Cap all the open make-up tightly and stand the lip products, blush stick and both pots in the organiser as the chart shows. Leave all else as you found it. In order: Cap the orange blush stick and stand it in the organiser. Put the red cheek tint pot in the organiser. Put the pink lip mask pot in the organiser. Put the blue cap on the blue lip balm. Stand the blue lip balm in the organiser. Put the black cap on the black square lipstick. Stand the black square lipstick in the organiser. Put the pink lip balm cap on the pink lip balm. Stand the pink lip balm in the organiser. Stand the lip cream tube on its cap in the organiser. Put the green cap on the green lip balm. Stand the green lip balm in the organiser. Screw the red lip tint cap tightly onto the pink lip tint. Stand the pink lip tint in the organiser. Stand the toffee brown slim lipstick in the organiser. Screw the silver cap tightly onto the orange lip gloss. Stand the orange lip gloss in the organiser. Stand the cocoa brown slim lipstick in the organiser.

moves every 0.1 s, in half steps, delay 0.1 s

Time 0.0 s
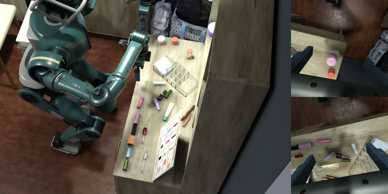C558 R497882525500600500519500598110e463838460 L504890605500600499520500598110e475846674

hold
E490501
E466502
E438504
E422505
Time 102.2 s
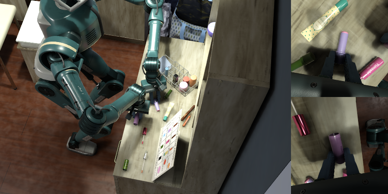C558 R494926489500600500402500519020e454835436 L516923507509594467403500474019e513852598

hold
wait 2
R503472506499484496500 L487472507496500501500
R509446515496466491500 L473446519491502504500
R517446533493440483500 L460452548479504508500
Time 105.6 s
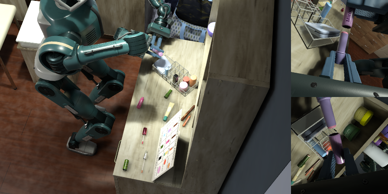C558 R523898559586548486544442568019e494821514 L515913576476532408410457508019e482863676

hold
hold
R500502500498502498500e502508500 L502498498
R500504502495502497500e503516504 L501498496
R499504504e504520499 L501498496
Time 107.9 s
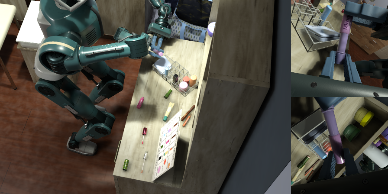C558 R524900560587547484544442569019e495825514 L516912575476532408410457508019e483863675

R492500500
R492500500
hold
R503500504 L500498500500500500500
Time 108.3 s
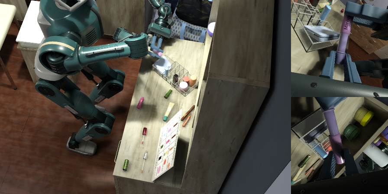C558 R523899559587547484544442569019e495825514 L516912575476532409410457509019e483863675

R507500507
R507500507
R503500504
R498498498
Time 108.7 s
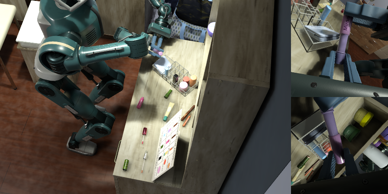C558 R523900560587547485544442569019e495825514 L516912575476532408410457508019e483863675

R493498495
R493498497 L500502500
hold
R500502502
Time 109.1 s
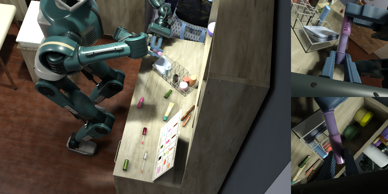C558 R522899560587547484544442569019e495825514 L516912575475532409410457509019e483863675

R504504501 L502500500
R502504502 L502498498
hold
hold
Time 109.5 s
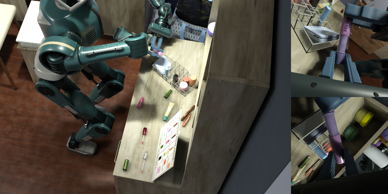C558 R523900560587547485544442569019e495826514 L516912574476532409410457508019e483863675

hold
R499504504 L501496496
R498510509 L504490491
R496512511 L504488489
R496510511 L504488487
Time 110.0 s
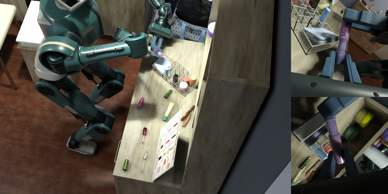C558 R523901561587547485544442569019e495827515 L517911574476532409410457508019e483863675

R496510511 L504490489
R498508509 L503492493
R497508507 L503492493
R496510509 L502490489
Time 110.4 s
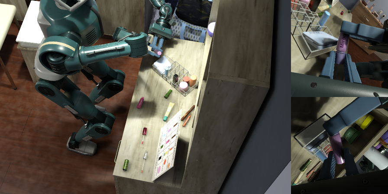C558 R522902563587546484544442569019e494829518 L517909572476533409410457508019e485863674

L502490489
R496508509
R497504505 L501492494
R498500502 L500494498
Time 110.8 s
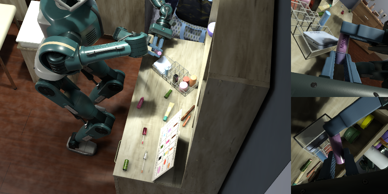C558 R522903563587546483544442569019e494829518 L517909572476534409410457508019e485863674

L500496498
R498502500 L500498498
hold
hold
R498502502500500502516
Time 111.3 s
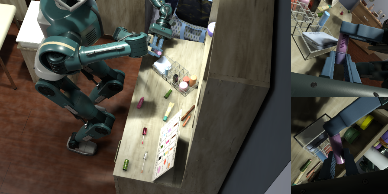C558 R522902563587547484544442569019e494828517 L517909572476533409410457509019e484863674

L500498500
hold
hold
R500500500500498502500
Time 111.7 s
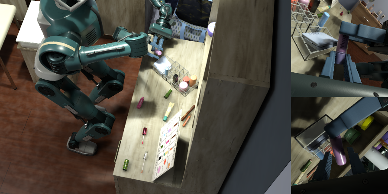C558 R522903563587547484544442569035e494828517 L517909571476532408410457509019e484863674

R500500500509486515500
R498498498518476529500
R498498498523470534500
R496498501523470536500
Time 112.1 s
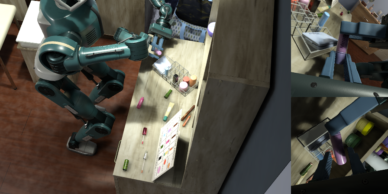C558 R522903563582557495544443569035e495825509 L517909572476532408410457509019e484863674

R498498500523470536500
R498496500523468536500
R498498498523468536500
R498498500521470537500
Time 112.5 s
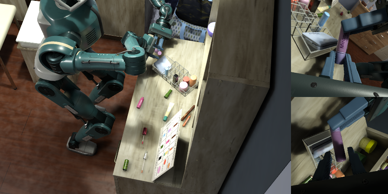C558 R521902563558577527543443569035e491818483 L517909572476532408410457509019e484863674

R498500500521470535500
R496500501521472535500
R494498499518476529500
R502494502514484518500e491454528
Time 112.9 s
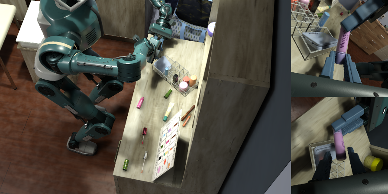C558 R520902563529582548544443570035e487808481 L517909571476532409410457509019e484863674

R507496503511490512500e499504494
R502500502509490513500e503546461
R498500500509486515500e501570441
R496502501512482522500
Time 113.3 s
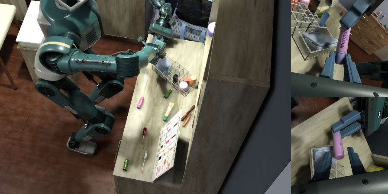C558 R521902563516581557544443569035e487815475 L517909572476532409410457509019e484863674

R498502498518476529500
R497502496523470534500
R498500498523468536500
R498500500517476527500
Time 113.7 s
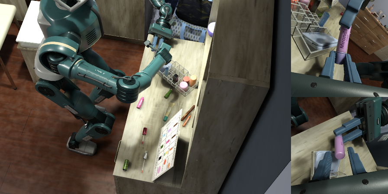C558 R520901563487572568544443569035e486840468 L517909571476532409410457508019e484863674

R498500502509488513465
hold
hold
R500500500
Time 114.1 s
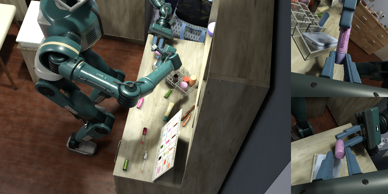C558 R520901563475566571543442569020e487844470 L517909571476532409410457509019e484863674

hold
hold
R500500498
R502498498 L500502502500502500500
L498502502
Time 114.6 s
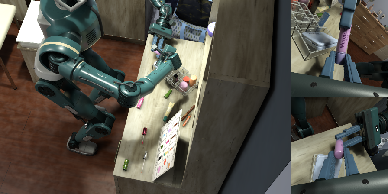C558 R520901563475566571543442569019e487844469 L517909571475532409410457509019e485863674

hold
hold
hold
L498502502502500500520
hold
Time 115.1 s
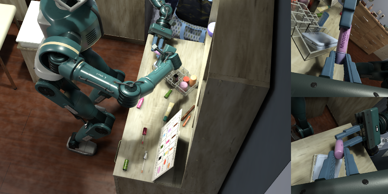C558 R520901563475567570543443569019e487843469 L517909571475532409410457509019e485863674

hold
L500500500
R500500500
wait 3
L511488535
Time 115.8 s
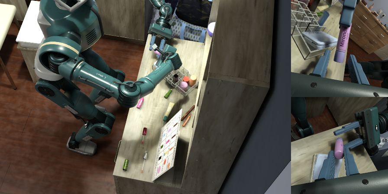C558 R520901563475567570543443570019e487843469 L517909572475533409410457509039e484863674

R500496498497498496500 L519476566
R505478495482488481500 L514482552
R512460488465476466500
R519452480456468460500
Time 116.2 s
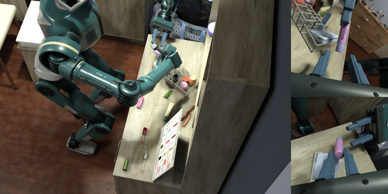C558 R521898562478575563533445577019e488834472 L519906581475533409410457509039e481860678

R526454475452466462500
R534460467450464465500
R542468463451462469500
R543488461450462473500e507448568
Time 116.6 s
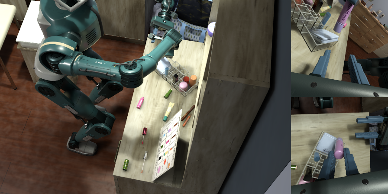C558 R526890557488594532502468595019e490820480 L519906581475533409410457509039e482860678

R542508465453464477500
R528528478471476485500
R511542492489492496500 L500500500
R502540498
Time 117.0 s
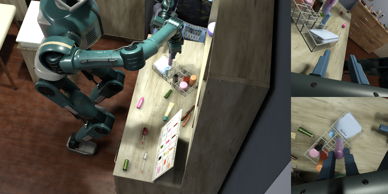C558 R535892550500600500475500597019e492815492 L519906581475533409410457509039e482860678

R500526500
hold
R500502500
hold
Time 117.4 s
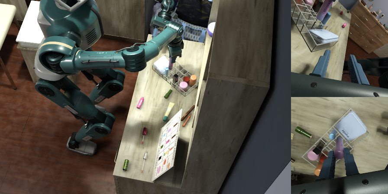C558 R535897549500600500475500597019e493817492 L519906581475533409410457509039e482860678

hold
hold
R504504501
R508508500
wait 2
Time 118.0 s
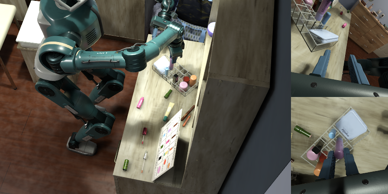C558 R536898550500600500475500597019e493818493 L519906581475533409410457509039e482860678

R500506502
R500512502
R500516500
R500514498
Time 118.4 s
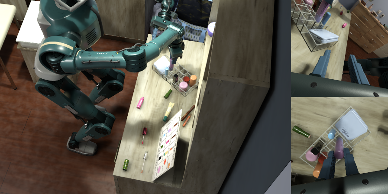C558 R536900550500600500475500597019e493819493 L519906581475533409410457509039e482860678

R500508500
hold
R500500500
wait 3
R500512500
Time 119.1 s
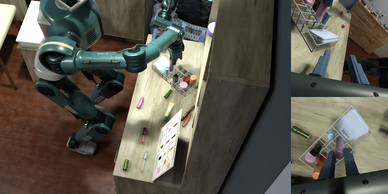C558 R536901550500600500475500597019e493820493 L519906581475533409410457509039e482860678

R500524500
R500530500
R500528500
R500524500
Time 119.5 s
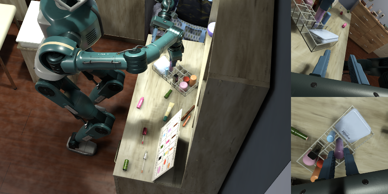C558 R536906550500600500475500597019e494823494 L519906581475533409410457509039e482860678

R500518500
hold
hold
L500500500
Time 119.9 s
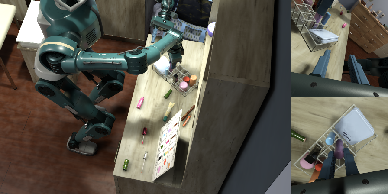C558 R536908550500600500475500597019e494824494 L519906581475533409410457509039e482860678

hold
R500506500500500500514
hold
hold
hold
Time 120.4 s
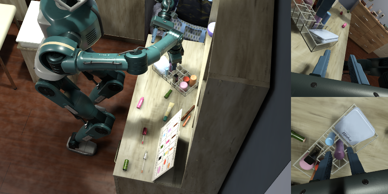C558 R536909550500600500475500597033e494825494 L519906581475533409410457509039e482860678

hold
hold
R499464496500506500500e495472497
R498434488500518500503
R497438462500548498500
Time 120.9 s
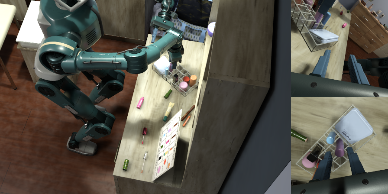C558 R536902549500600500481500598037e493819493 L519906581475533409410457509039e482860678

R493464434502578500500
R493490414502594502500
R490512408500596502500e477478443
R490524408500596500500e476482448
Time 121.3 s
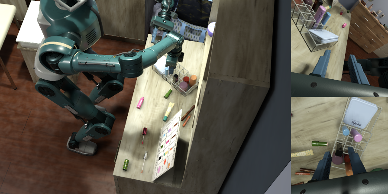C558 R535898534500600500536500593036e490814484 L519906581475533409410457509039e481860678

R490528408500596500500e476500441
R493532410502596500500e477520435
R491538410502596500500e475532432
R491540412500594500500e473542432
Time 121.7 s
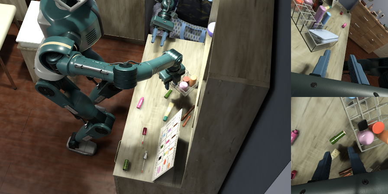C558 R533905515501600500588499547036e485814471 L519906581475533409410457509039e481860678

R492542416500594502500e475540444
R492544426500586500500e477540454
R494542440500574500500e481536465
R496530458500552500500
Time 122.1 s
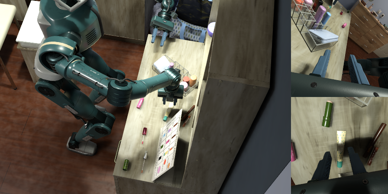C558 R531914498500600500598500483036e479822458 L519906581475533409410457509039e481860678

R499518474500532500500
R498508490500514500500
R500502498500504500500
R500500500
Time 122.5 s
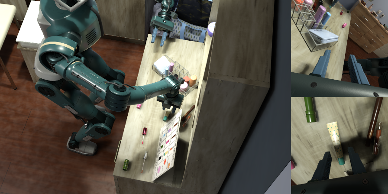C558 R530917493500600500593500462036e477825455 L519906581475533409410457509039e481860678

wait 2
R498506500
R496514501
R494518501
R496516501500498500500e499516496
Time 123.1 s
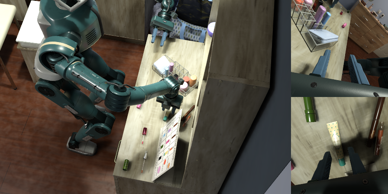C558 R530920493500600500593500462036e477826455 L519906581475533409410457509039e481860678

R498518500e499520496
R500522498e499526496
R500524500
R500522500
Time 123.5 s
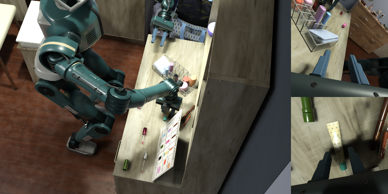C558 R529924493500600500593500463036e477831454 L519906581475533409410457509039e481860678

R500514500
hold
R500500500
R500500500500500500464
hold
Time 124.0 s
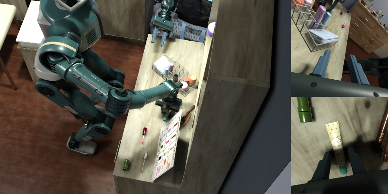C558 R529926493500600500593500463036e477832455 L519906581475533409410457509039e481860678

hold
hold
hold
hold
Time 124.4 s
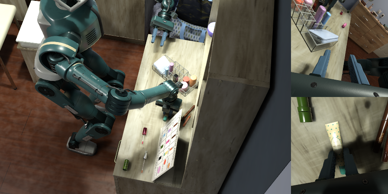C558 R529926493500600500593500463018e477832455 L519906581475533409410457509039e481860678

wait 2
R500464508508496500500 L507468474501512465488
R498430519521492502500 L514436448503522432500
R497418535538486505500 L518424433505528420500
R494426554550480507500 L519428431507532419500e546474473
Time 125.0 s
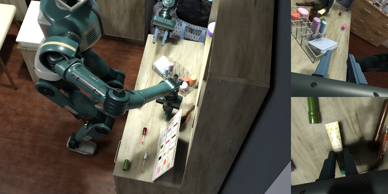C558 R529916496499599511594505467018e473830450 L521897574478542412403487518027e486857676

R496430564558476505500 L521430429509536423500e557470460
R495430566560476503500 L520432427510538425500e563472447
R495432566561480498500 L520434425512542426500e565468438
R495432568560480496500 L520436425513546428500e567464426
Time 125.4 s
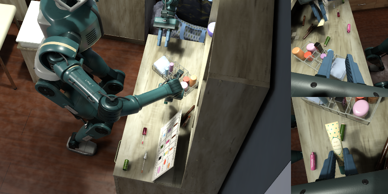C558 R528902508492589545598516486018e470833447 L524884560484557420415534541027e495852669

R497434570560482494500 L520440425515548432500e565458416
R496440566558484495500 L518444427516548436500e557452416
R498464541538492497500 L514466434513540451500
R499488515 L508490447508528468500
